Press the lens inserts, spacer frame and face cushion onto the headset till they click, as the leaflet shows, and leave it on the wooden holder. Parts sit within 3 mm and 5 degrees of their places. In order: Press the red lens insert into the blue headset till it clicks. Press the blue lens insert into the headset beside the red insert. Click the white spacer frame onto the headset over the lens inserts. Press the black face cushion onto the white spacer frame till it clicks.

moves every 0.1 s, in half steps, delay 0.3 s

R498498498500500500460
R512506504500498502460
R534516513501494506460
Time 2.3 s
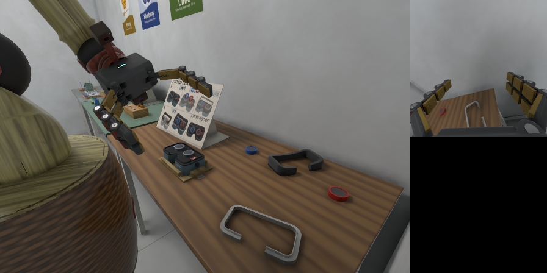C524 R489518322569532435428534440132e400410327

R561528523503488510500
R580538532502484514500
R590544537502480514460
R595546540504478517460
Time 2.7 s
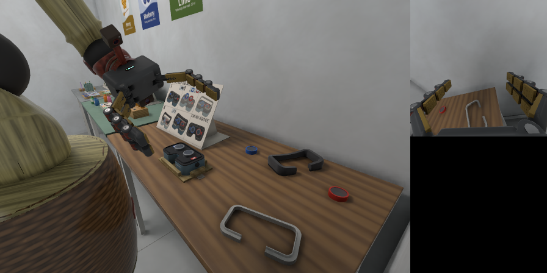C524 R493521324569534437428532439131e402410329

R597546540504478517460
R597546540504478517460
R595548540502478516500
R595550540502476516500
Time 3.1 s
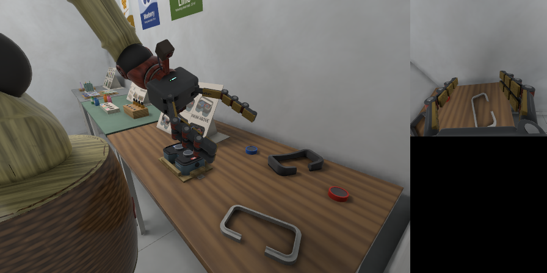C524 R513530332572542446433525430101e414413338

R596550538502476516500
R594550538502476514500
R593550540502478514500
R593552540500478516500
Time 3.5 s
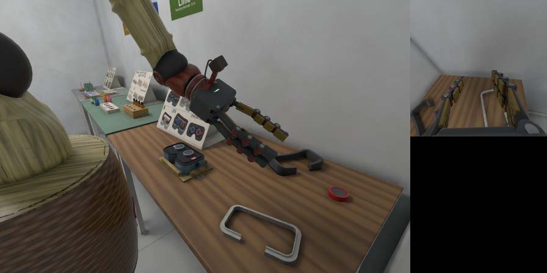C524 R533541340574551456441518421066e430417345

R593552540500476516500
R591556540500476514500
R592556538500476514500
R590558537500476514500
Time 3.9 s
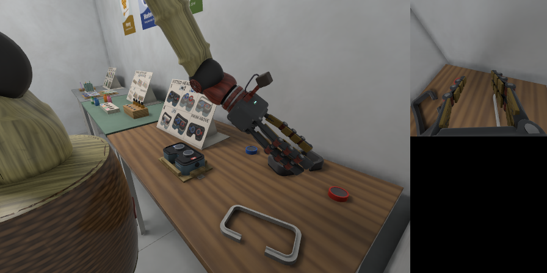C524 R553553348573560467452511413066e446424350

R586560537498476514500
R580562536498476514500
R570558530498478512500
R557554524501480510500
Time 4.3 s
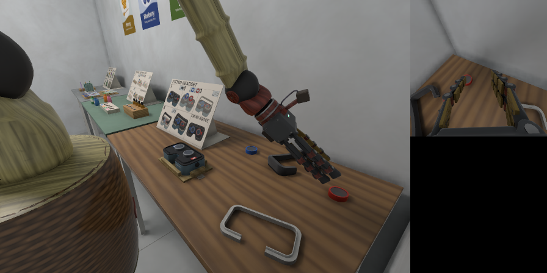C524 R572566356571567477465505407066e463433352

R540546518499484508500
R525538512499488506500
R511524506
hold
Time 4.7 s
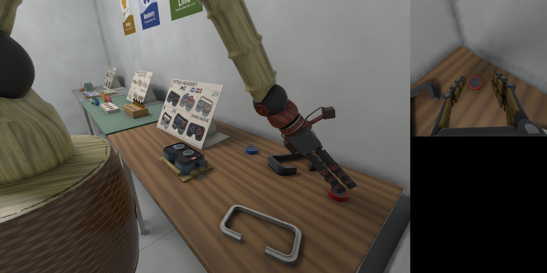C524 R586578362567573486478501402066e478443354

hold
hold
R500496500500498500500
R500502502
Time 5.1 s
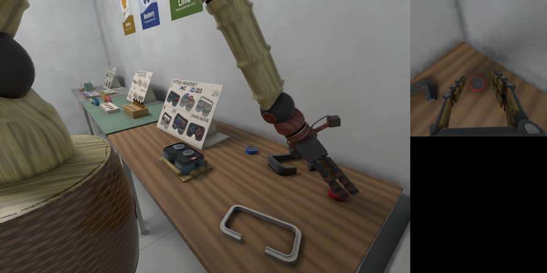C524 R589583363566574488482500402066e482448355

R502514502
R501526504
R500528502500498500500
R498520502
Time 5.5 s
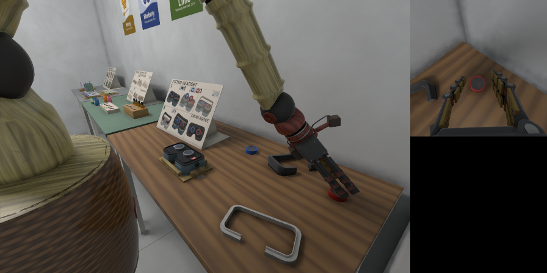C524 R589584363566574488482500402066e482448354

R498510500
R498504500
hold
hold
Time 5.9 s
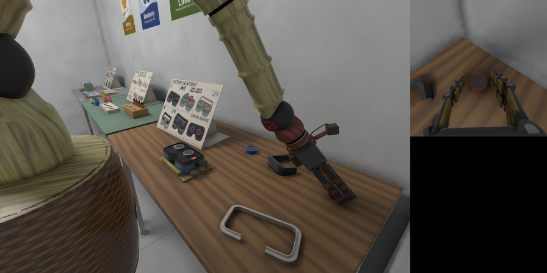C524 R589589364566575489483500401066e484453355

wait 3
R496496497
R494494497
hold
hold
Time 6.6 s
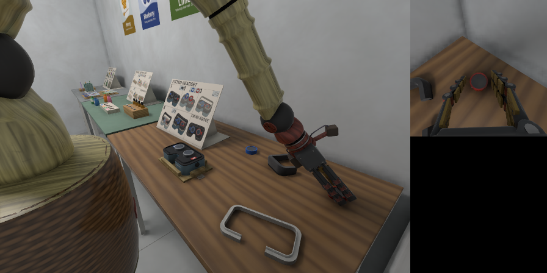C524 R589590364566574489483500401066e484454355

hold
R500498500500500500470
hold
hold
hold
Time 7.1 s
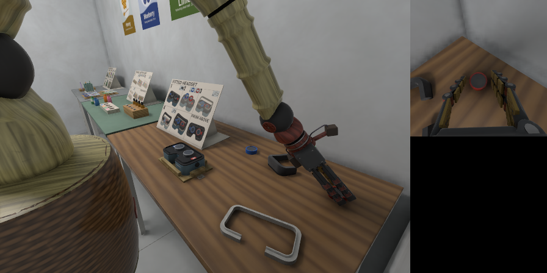C524 R589590364566574489483500401066e484453355

R496496497
hold
hold
hold
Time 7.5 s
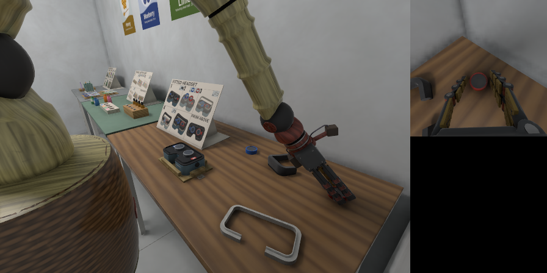C524 R589590364566575489483500401056e484453355

hold
hold
R496492499
R490474503502498500500
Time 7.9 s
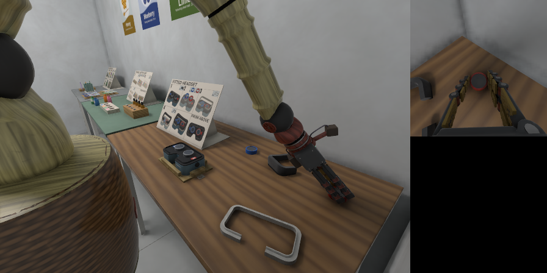C524 R589590364566575489483500401047e484453355

R479452507502496498500
R451440519500490498500
R419446529500486500500
R401454538500484500500
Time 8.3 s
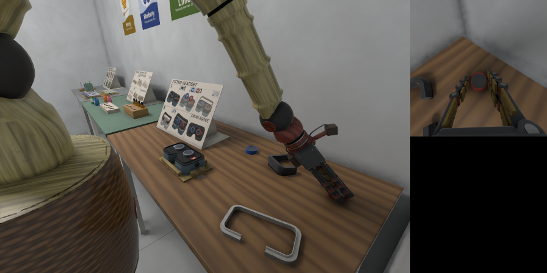C524 R588588364566575489484500401046e483452355

R395462541500482502500
R393470541500482502500
R393474541500482502500
R391478541500482502500
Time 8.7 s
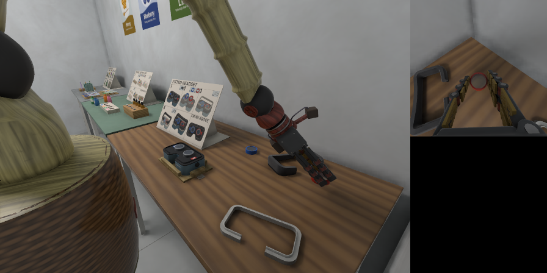C524 R574577370567574495493501400046e469442354

R391478543500482502500
R391482543500482502500
R391484543502482500500
R391486543502480500500
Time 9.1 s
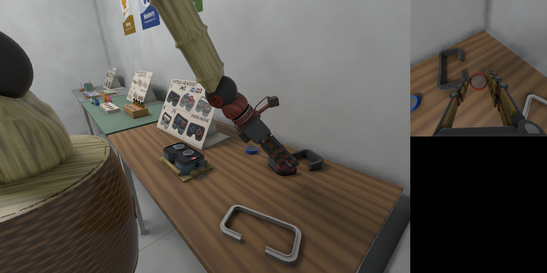C524 R552572379567574503505500400046e451434353

R389486542502480502500
R391486541500482502500
R391488541500482502500
R391490543502482502500
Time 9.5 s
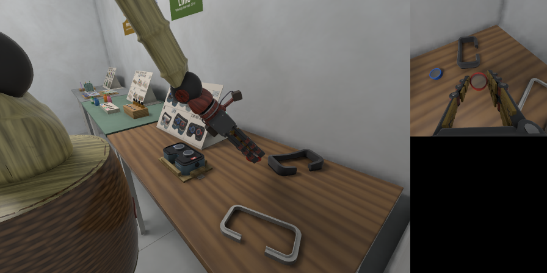C524 R530569388567574512518500402046e435430350

R391492543502480502500
R393494543502480502500
R397498540500482502500
R410502535500484502500
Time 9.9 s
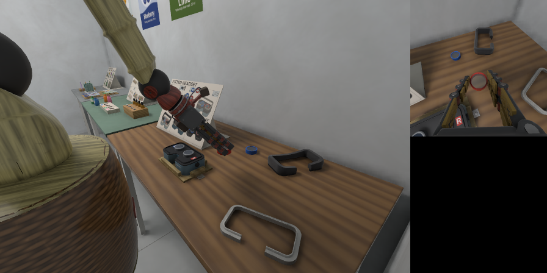C524 R504566398564574521531500405046e421424348

R423506529502486500500
R445514520502490500500
R464518511502492502500
R483512508e503506508
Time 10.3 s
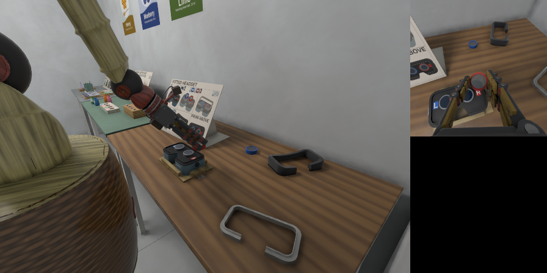C524 R486566405561574527541499409046e417422348

R492504501e503500507
hold
hold
hold
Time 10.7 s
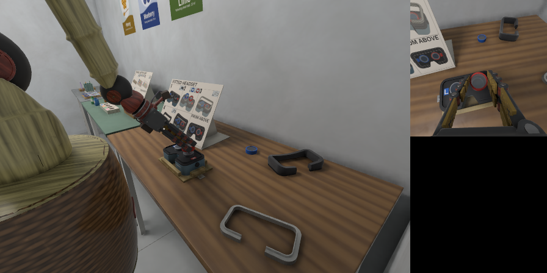C524 R478570409559574531546500411046e416424348

R500496498
hold
R502496498
hold
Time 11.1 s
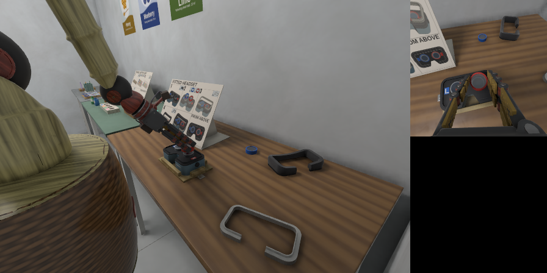C524 R478570409559574531546501411046e416424349

hold
hold
R498504500496500499500
R498510502494500499500
R500516502
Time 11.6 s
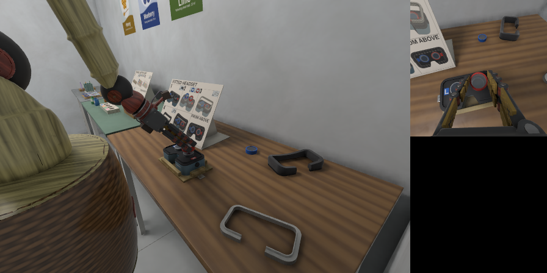C524 R478570409559575531546501411046e416424349

R500518500e511512524
R499516496
R499512496
R499516496
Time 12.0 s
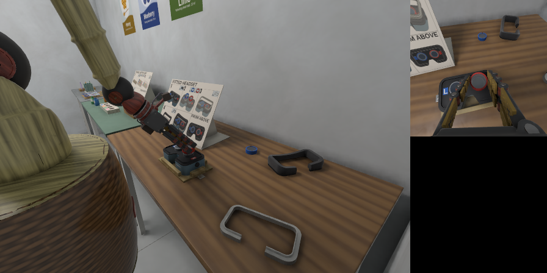C524 R478572409559575529546498411046e418425353

R499520496
R502518498
R503516496
R503514496
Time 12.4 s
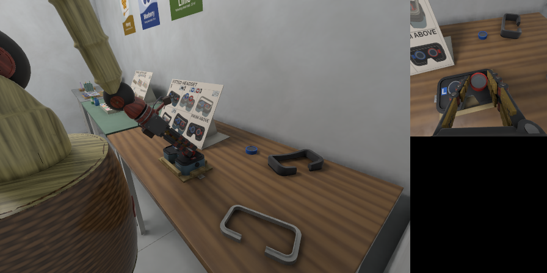C524 R478575410559575530546499411046e419427355

hold
R501502496
R499492496
R499488496
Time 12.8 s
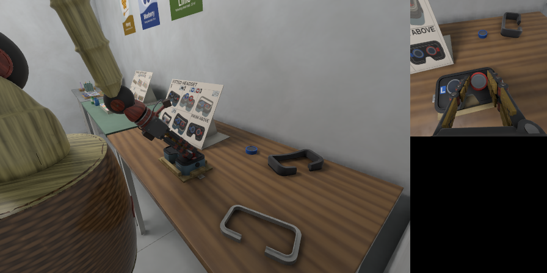C524 R478577410560574530546499411046e419429356

R499486496
R499488496500500498500
hold
hold
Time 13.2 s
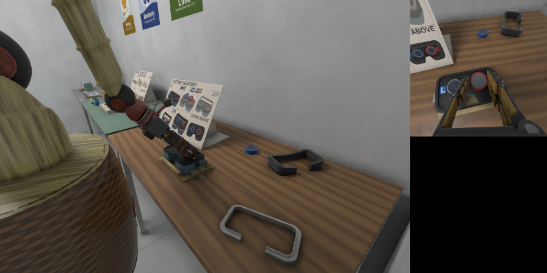C524 R478576410559575529546498411046e419427355

R501496496500500498520
R499500496
hold
hold
